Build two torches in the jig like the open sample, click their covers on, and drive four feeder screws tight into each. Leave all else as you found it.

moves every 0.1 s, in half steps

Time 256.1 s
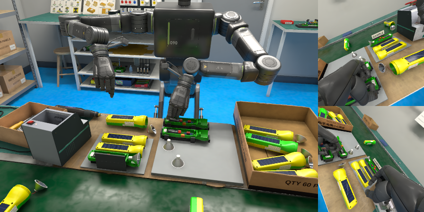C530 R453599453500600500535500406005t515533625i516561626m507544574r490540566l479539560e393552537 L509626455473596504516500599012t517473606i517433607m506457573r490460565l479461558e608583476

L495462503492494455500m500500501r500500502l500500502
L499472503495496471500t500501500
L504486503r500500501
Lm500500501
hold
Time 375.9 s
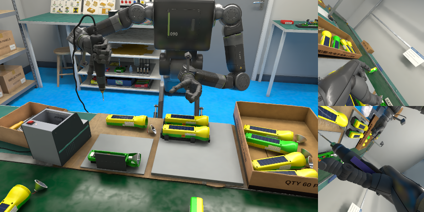C530 R451564442511505401599511511019t621500533i520536583m505531582r486536582l474534582e397572558 L523599451440505420420499560055t515501624i515406626m506456574r490460566l479461559e601619530

R654508489502474499500e518528425
R657508481502472499500
R657510481503472501500
R655510478501474502500
R650512467501476502500
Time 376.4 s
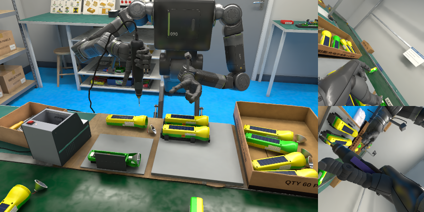C530 R490568438532505405594510532019t621500533i520536583m505532582r486536582l474534582e406581535 L523599450440505420420499560055t515501624i515406626m506456574r490460566l479461559e601619530

R630516443503482501500
R603520423504488503500
R576520422
R560518434502494504500
R538518458
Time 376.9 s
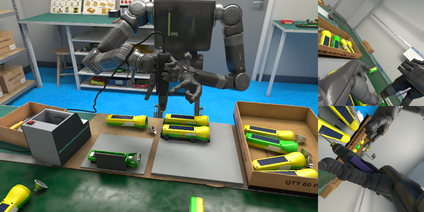C530 R512573421540506408591510540019t621500533i520536583m505532582r486536582l474534582e425588513 L523599450440505420420499560055t515501624i515406626m506456574r490460566l479461559e600619530

R522518476
R509520491
R504518498
R501510502
hold
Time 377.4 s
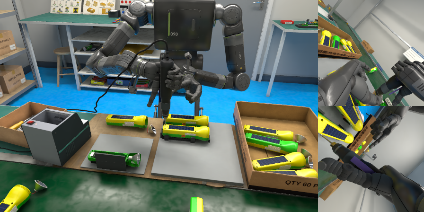C530 R514578419540505408591511540019t621500533i520536583m505531582r486536582l474534582e429591512 L523599450440505420420499560055t515501624i515406626m506456574r490460566l479461559e601619530

hold
hold
hold
hold
hold
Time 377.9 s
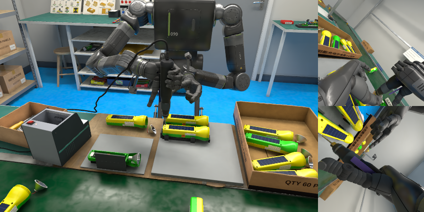C530 R514578419540506408591511540019t621500533i520536583m505531582r486536582l474534582e429591512 L523599450440505420420499560055t515501624i515406626m506456574r490460566l479461559e601619530

R504498498
R504500498
R504502498
R501504502
R501506502
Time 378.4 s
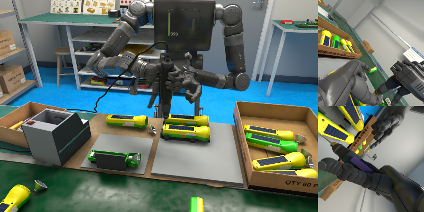C530 R514579418540506408591511540019t621500533i520536583m505532582r486536582l474534582e429591512 L523599450440505420420499560055t515501624i515406626m506456574r490460566l479461559e601619530

R502506504
R501506502
R501504502
R501502502
R503500501
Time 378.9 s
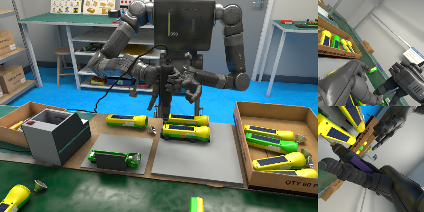C530 R514581418540506408591511540019t621500533i520536583m505531582r486536582l474534582e430592513 L523599450440505420420499560055t515501624i515406626m506456574r490460566l479461559e601619530

R503502501
R501502502
R501504502
R501506502
R501496502
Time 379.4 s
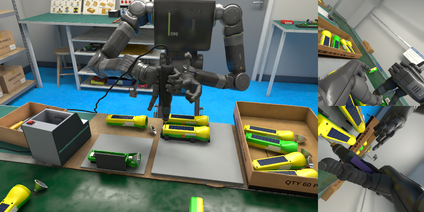C530 R514582418540506408591511540019t621500533i520536583m505531582r486536582l474534582e430592512 L523599451440505420420499560055t515501624i515406626m506456574r490460566l479461559e601619530

hold
hold
hold
hold
hold
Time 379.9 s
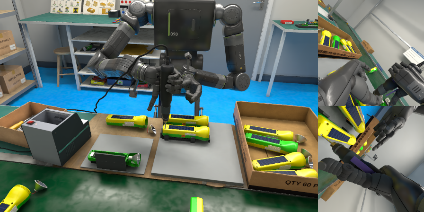C530 R514582418540506408591511540019t621500533i520536583m505531582r486536582l474534582e430592513 L523599450440505420420499560055t515501624i515406626m506456574r490460566l479461559e601619530

R501498502 L496498495t501499500
R501502502 L487500486t501495500i500503500
R501504502 L472504469t500495500
R503506501 L459508455t500495500i500503500
R503512501 L448510445t500495500i500503500
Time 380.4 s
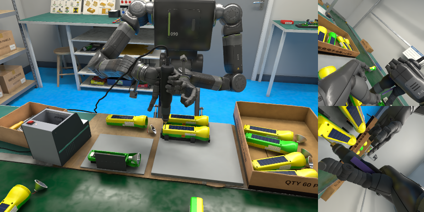C530 R514582419540506408591511540019t621500533i520536583m505531582r486536582l474534582e430593513 L516600443440505420420499560048t515495624i515409626m506456574r490460566l479461559e595619526

R502516499 L446510441i500503500
R502518499 L454508449501498502500t500496500i500503500
R504520500 L466508461t500496500i500503500
L482504480t500496500i500503500
R503520501 Lt500496500i500503500
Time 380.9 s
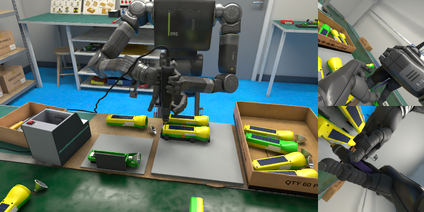C530 R514583418540507408591511540019t621499534i520536583m505531582r486536582l474534582e430592512 L507602433441505420420499559039t515489624i515414626m506456574r490460566l479461559e583617519

Lt500497500i500503500
Lt500497500i500503500
L502500499t500497500i500504500
Lt500497500
Lt500497500i500504500
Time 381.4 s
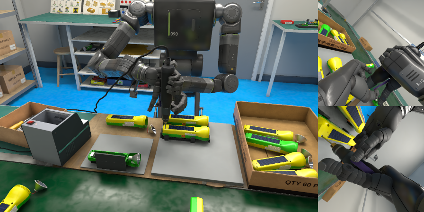C530 R514583418540507408591511540019t621499534i520536583m505531582r486536582l473534582e430592512 L507602433441505420420499559032t515485624i515419626m506456574r490460566l479461559e583617519

R503520501 Lt500497500i500505500
R503522501 L501502497t500496500e506498493
R504524503 Lt500496500i500506500
R502526504 L503504496t500496500i500506500
R502528504 Lt500501500i500506500
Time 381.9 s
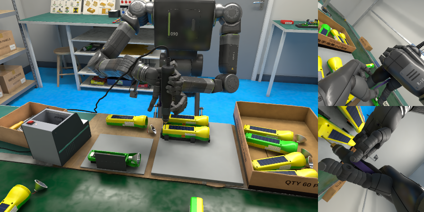C530 R514583418539508408591511540020t621499534i520536583m505531582r486536582l473534582e430592512 L507603433441505420420499559025t516482625i516427626m506456574r490460566l479461559e583617518

R501530502 L503506496t500499500i500502500
R503532501 L503506496t500486497i501512497m500500499r500500499l500500499
L503504496t501473494i502523493m500500497r500500497l501500497
L503502496t502465489i504531488
R501532502 Lt501470490m500500497r500500497l501499497
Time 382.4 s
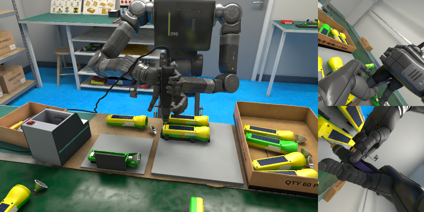C530 R514583418539508408591511540020t621499534i520536583m505531582r486536582l473534582e430592512 L507603433441505420419499559017t516476624i515431625m506456571r490460563l479461557e584617518

Lt502470490i505531488m500500497r500500497l501499497
L501502497m500500497
Lm500500497r500500497l500500498
Lm500500497l500500498
Lt502469489m500500497r500499497l500500498
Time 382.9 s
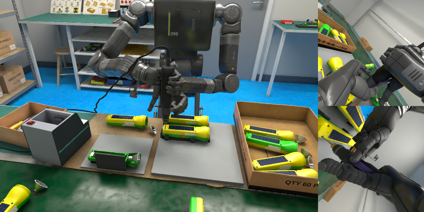C530 R514583418539508408591511540020t621499534i520536584m505531582r486536582l473534582e430592512 L507603433441505420419499559017t516476624i515432625m506456566r490460559l479460553e584617518

hold
Lm500500497r500499498l500499499
hold
hold
Lt501470489m500499499r499499499l500499499
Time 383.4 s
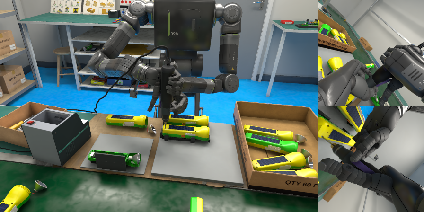C530 R514583418539508408591511540020t621499534i520536584m505531582r486536582l473534582e430592512 L507603433441505420420499559017t516476624i515432625m506456563r490459557l478459552e584617518

hold
hold
R502522504 L502502499t500484496i502516496
R500512504 Lt500500501i500501500m500501500r501500500l500501501
R500502504 L505502502t500501500i500499500
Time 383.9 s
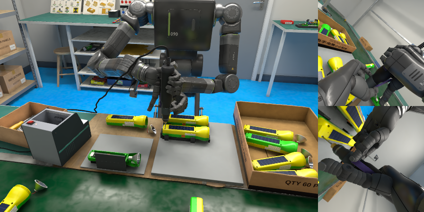C530 R514583418539508408591511540020t621499534i520536584m505531582r486536582l473534582e430592512 L507603433441505420420499559022t516480625i515430625m506456562r490458556l478459551e584617518

R500496504t501502496 L512500507t500501500i500499500
R500492504 L528496522t499498499i500499500
R500492504t501502496 L543492540500500500500t499497499i500498500
Rt501502496 L557488555t499503499i500491500m500500505r499500503l501500502
Rt501503495l498498495 L561486564t499511500i500486500m500500507r499501504l501501503
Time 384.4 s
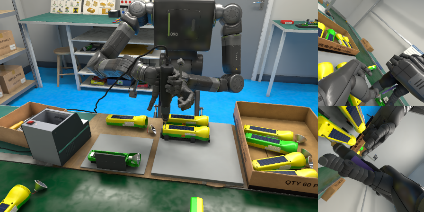C530 R514582419540506408591511540016t623503528i520536583m505531582r487536582l474534582e430592513 L516602442440505420420499560028t515484624i515424625m506456565r490458558l478460553e591619524

Rt500502495r499502495 L556488558t499516500i500482500m500499507r500503504e559502536
L544490546t500515500i500484500m500500506r500501505l500501505e549498528
L525494526i500491500m500501505r500500504
Lr500499503l500500504
Lm500500502r500500502
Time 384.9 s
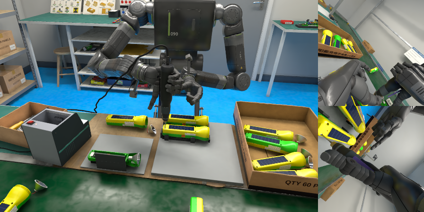C530 R514582419540505408591511540014t622505523i520536583m505531582r486536582l474534582e430593513 L524601450440505420420499560054t515501624i515406625m506457574r490460564l478461559e601619530

Lr500500502
hold
hold
hold
L502498504
